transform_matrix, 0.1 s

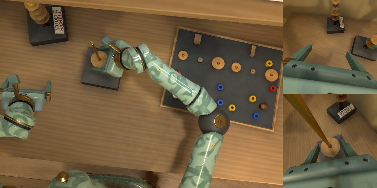R 628 53 136, 14 69 -71, 98 -20 0, 68. L 504 248 218, 64 24 -73, 8 -97 -24, 110. Base. Camera 323 -120 1154, 19 2 -98, 10 -100 0
right matrix: 0.140 0.980 0.142 0.628 0.693 -0.199 0.693 0.053 0.707 0.002 -0.707 0.136; gripper: 0.068
left matrix: 0.765 0.081 0.639 0.504 -0.096 -0.967 0.237 0.248 0.637 -0.243 -0.732 0.218; gripper: 0.110
base: 0.000 0.000 0.000

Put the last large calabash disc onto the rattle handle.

right matrix: 0.139 0.980 0.143 0.627 0.695 -0.200 0.691 0.049 0.706 0.003 -0.708 0.138
left matrix: 0.765 0.081 0.639 0.504 -0.096 -0.967 0.238 0.248 0.637 -0.243 -0.732 0.218
